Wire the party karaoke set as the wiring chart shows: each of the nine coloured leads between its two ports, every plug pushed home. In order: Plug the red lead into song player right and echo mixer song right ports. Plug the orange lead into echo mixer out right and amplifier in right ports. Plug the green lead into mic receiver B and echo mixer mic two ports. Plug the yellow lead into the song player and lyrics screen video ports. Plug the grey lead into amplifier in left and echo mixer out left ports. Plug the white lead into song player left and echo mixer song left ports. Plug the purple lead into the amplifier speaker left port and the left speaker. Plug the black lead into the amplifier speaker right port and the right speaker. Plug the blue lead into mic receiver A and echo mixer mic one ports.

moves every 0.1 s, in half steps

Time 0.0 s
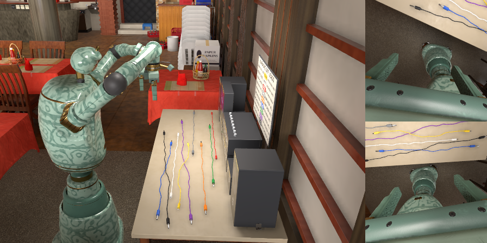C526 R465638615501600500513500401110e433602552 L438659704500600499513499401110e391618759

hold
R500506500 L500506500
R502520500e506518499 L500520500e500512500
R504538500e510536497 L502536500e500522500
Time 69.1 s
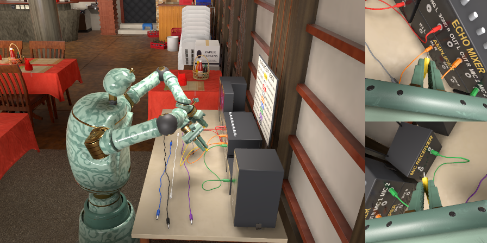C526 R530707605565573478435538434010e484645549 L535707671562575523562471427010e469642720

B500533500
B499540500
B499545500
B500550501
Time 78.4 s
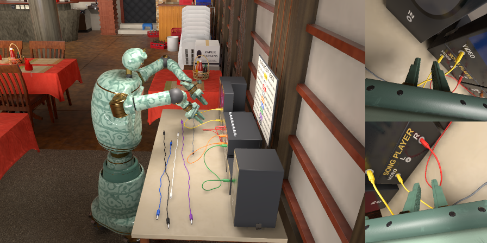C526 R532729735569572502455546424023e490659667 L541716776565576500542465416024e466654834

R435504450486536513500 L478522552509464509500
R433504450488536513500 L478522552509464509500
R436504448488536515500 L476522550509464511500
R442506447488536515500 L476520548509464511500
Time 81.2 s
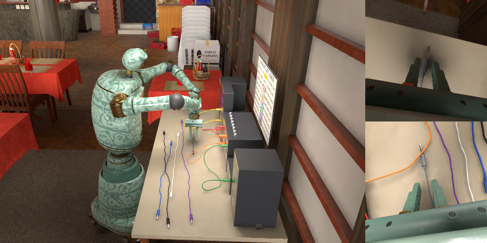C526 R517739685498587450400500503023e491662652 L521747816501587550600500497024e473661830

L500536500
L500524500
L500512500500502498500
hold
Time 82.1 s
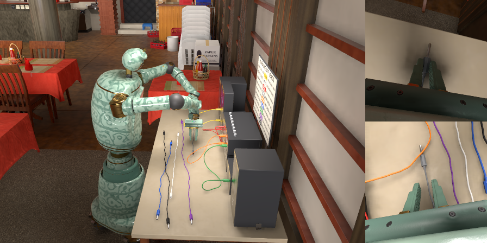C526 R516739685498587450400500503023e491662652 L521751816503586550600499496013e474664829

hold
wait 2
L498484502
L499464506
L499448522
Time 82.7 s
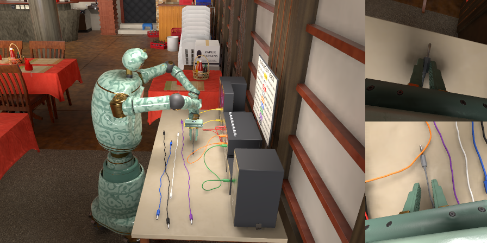C526 R517739685498587450400500503023e491662652 L522746817503587550600499496013e473663830

L499448540
L499464556e464500532
L500480566
L499490562
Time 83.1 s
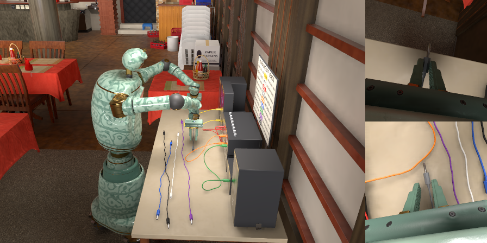C526 R517739685498587450400500503023e491662652 L522740829502587550600500496013e466661836

L501494546502498500500
L499496526
L499498508500500500500
hold
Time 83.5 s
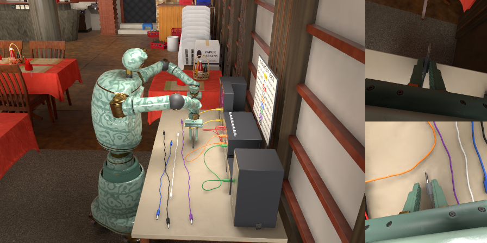C526 R517739685498587450400500503023e491661652 L522739834502587550600500497013e463661838

hold
R498516504
R499534510
R499546510
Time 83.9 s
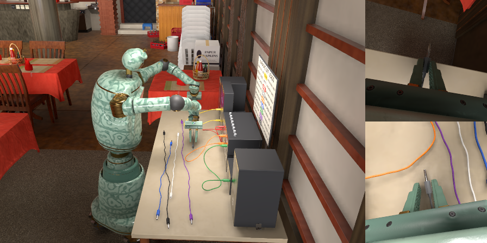C526 R517744686498587450400500503023e491664653 L522739833502587550600500497013e463661838

R497544506
R498536502 L498498500
R498526502
R498514500
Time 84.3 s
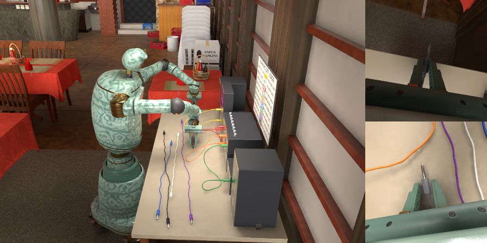C526 R516751687498587450400500503023e492670655 L522739833502587550600500497013e463661838

hold
R500502498500502500500
hold
R500502498500500500477 L500500500
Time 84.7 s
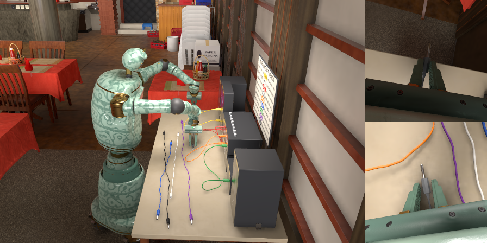C526 R516751687498587450400500504023e492670655 L522739833502587550600500497013e463661838

hold
hold
hold
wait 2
R496478500500498500500 L482494498498500500500
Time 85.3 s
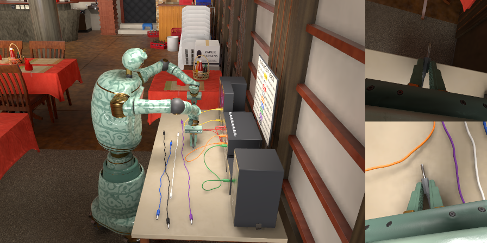C526 R516750687498587450400500503013e492670655 L522739833502587550600500497013e463661838

R490454501500494500500 L462490496494500499500
R470436502500484500500 L444484494490500501500e448510534
R443438505500476500500 L434484494490500501500
R420450509500470500500 L430484494488498501500
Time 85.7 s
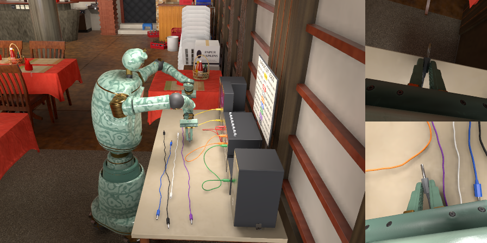C526 R508739687506587451401501490013e491661652 L510737833502590544600499496013e453663845

R406464509500468502500 L428482492488498501500
R402472509498468502500e495474495 L430482492488500503500
R409474507498470502500e496482504 L434484494490500503500e431530524
R425478507500474502500 L444488496492500501500
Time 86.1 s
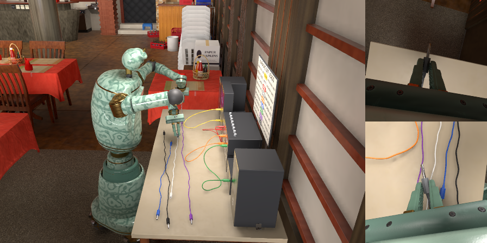C526 R489733689517586453406501467013e489654651 L496733831502593536600500497013e438667851

R443484505500480502500 L456492497494500501500
R469490504 L476492497
R488498501
hold
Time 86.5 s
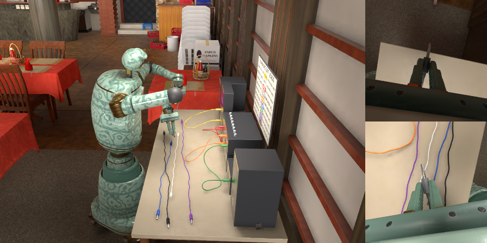C526 R484731690519586454408500461013e489652652 L492732831501594534600500497013e431670853

hold
hold
R513488495500490500500 L506486481500506498500
R531476492500482500500 L515470457500514496500
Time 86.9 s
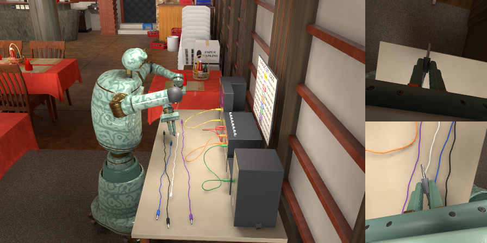C526 R486730689521586454410500457013e489652651 L493730829503594534600499494013e432669852

R548464485500474500500 L522456436501522492500
R556456482500470500500 L527448421501528492500
R563450481500466500500 L530442413501532490500
R567450482500464500500 L533442407501532490500
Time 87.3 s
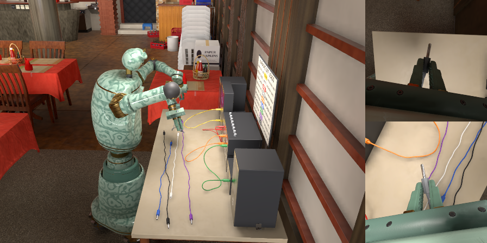C526 R498721686530587460421499438013e485642644 L498720812516593534596493474013e441663850

R567450482500462498500 L533448405501532490500
R567452482500462498500 L534452401499534490500
R569456480500462500500 L534460395499534490500
R571462480500462500500 L535468393497534490500
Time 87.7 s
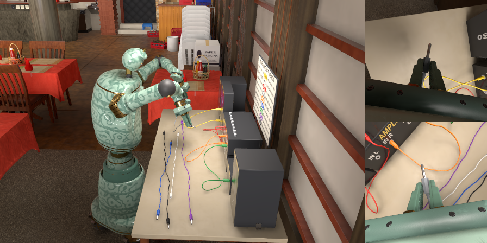C526 R512712682540587470441499419013e480636634 L505711791530591529587487452013e455655842

R575466479500462500500 L537478390497534492500
R575470479500464498500e485508452 L537486390495534489500
R575478479500464498500e489516454 L535492389495532489500
R577484477500462500500 L535496387495532489500
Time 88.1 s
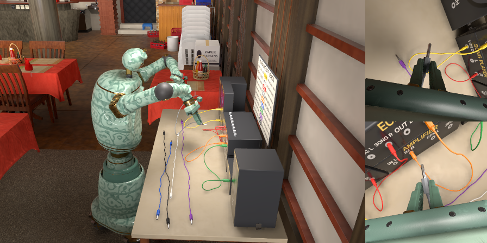C526 R528706678547587482464499407013e477637624 L512708768542589519572480434013e470651830

R577486477500462500500 L535498387495532491500
R577492477502464500500 L535498385493534491500
R573514480502466500500 L535498385493534491500
R564534485500470498500 L535498387493532491500
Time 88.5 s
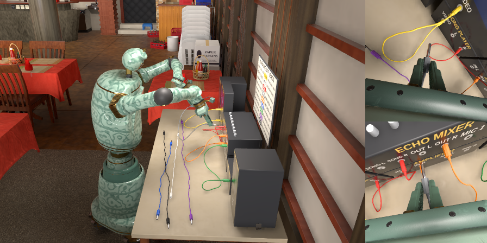C526 R544707673549587495489500401013e476641619 L519708744549587505553474419013e481650815

R545548493500478498500 L535500385493532491500
R524548499500488498500 L535500387491532491500
R508530501 L533498387491532491500
R500512502 L533498385491534491500
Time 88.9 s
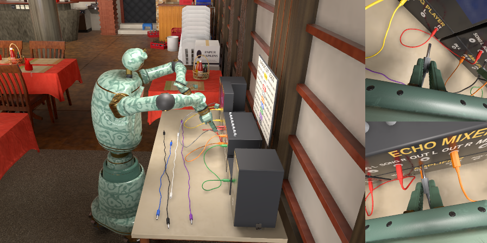C526 R549714672550586498497500400013e478648618 L526708721553584489533468411013e489653801

L535502385491532493500
L537510388491532493500
L544528400491530493500
L550546413491528495500e516564450
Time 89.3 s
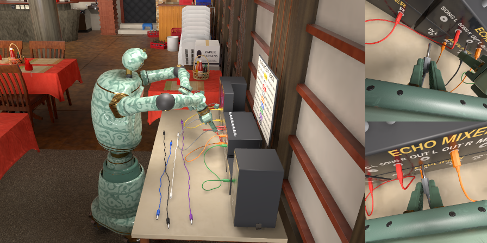C526 R549715672550586498497500400013e478648618 L534712699552581473511462408013e493659787

L555566440493524495500e512576463
L559582463495518495500
L558590485494512497500
L553586496496508498500
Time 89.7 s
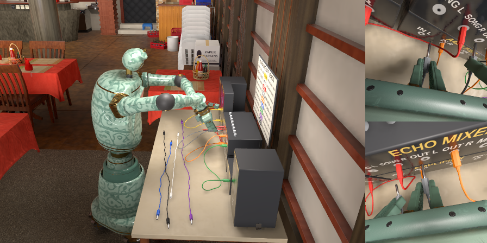C526 R549715673550586498497500400013e479648618 L545728691549579464500458409013e495674780

L542572501498506498500
L532554502498504498500
L518532502
L507514505
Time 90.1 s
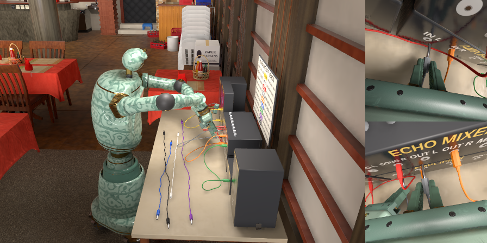C526 R549715673550586498497500400013e478648618 L550738690549579462498457410013e494682777

hold
hold
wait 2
L502498502
hold
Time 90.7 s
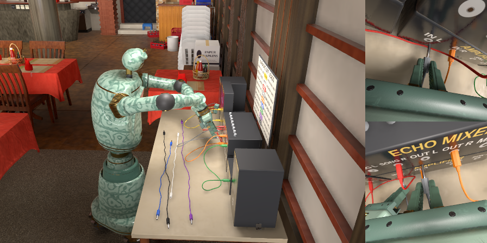C526 R549715673550586498497500400013e479648618 L551738691549579462498458409013e494682777

hold
hold
R500498498 L500500502
R503498494 L500502504
R505498491 L501502506500502500500
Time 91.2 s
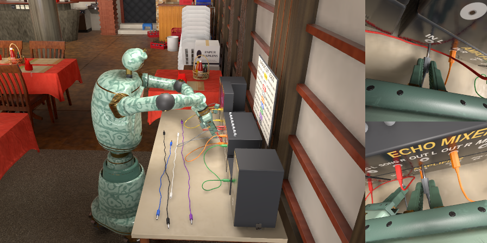C526 R550715672550586498497500400013e478648618 L551739692549578462498458409013e494682778

R505500489500500498500 L502502504
R505500491 L504502504
R507500495 L506502501
R510498499 L508500501
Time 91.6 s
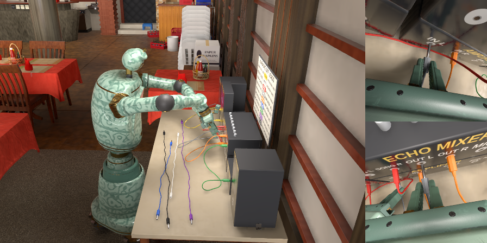C526 R551715670551586499497500400013e478649617 L552739692549579462497458410013e494683778

R512498501 L510498499
R510498501 L512498499
R510500499 L514500502
R512500499 L512500501
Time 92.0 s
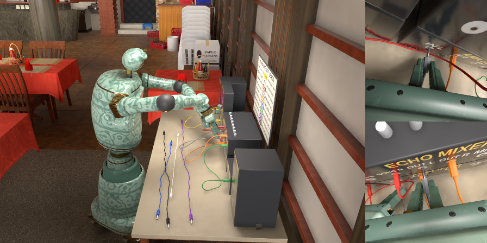C526 R554715670551586499497500400013e479649618 L555739692548578461497457410013e494683777

R510498501 L512500501
R512498499 L514500502
R514500500 L516500502
R516500500 L516500502
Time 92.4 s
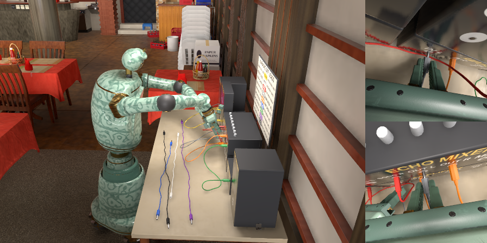C526 R556715670551586499497500400013e480650619 L557739692548579461497457410013e494683775

R516500500 L516500502
R516500500 L518500502
R520500500 L522500501
R522500499 L526500501500498498500
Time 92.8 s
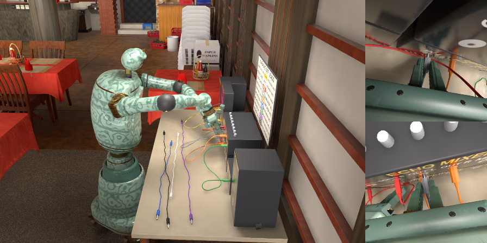C526 R557714670550587498497500400013e480651621 L558739692547579461497458409013e494683774

R526500499 L526500501
R522500499 L522500501
R520500500 L522500503
R518500500 L522500503
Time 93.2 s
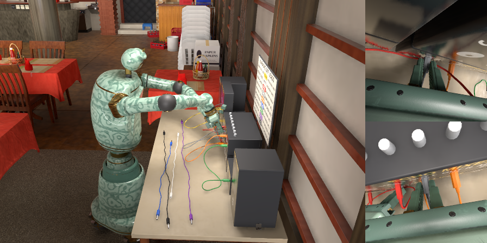C526 R559714670550587498497500400013e481651622 L560739692547579461497458409013e494683772

R518500500
hold
hold
R510500499 L512500501
R502500500500500496510 L504500502498498496510
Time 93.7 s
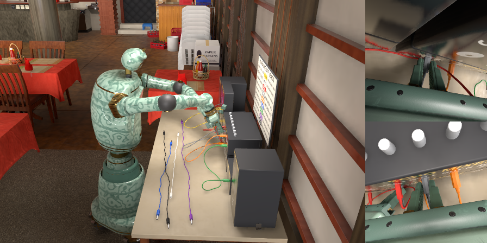C526 R559714670550587498497500400013e481651622 L560739692547579462497458409013e494683772

R500500500 L502500502
L502500502500500498500
L496498498
hold
